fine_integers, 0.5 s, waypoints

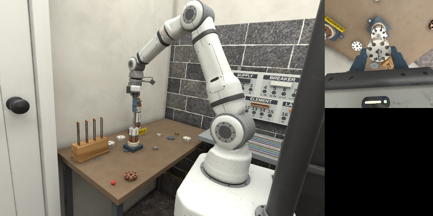R 555 -148 235, 0 1 -100, -58 82 1, 51. Base. Camera 42 585 450, 42 -88 -23, -89 -45 9
55490,-14768,23455,-9510,29932,187,5098,0,0,0

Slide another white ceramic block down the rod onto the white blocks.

55305,-14794,20138,-8802,27844,1197,4751,11,-1,0
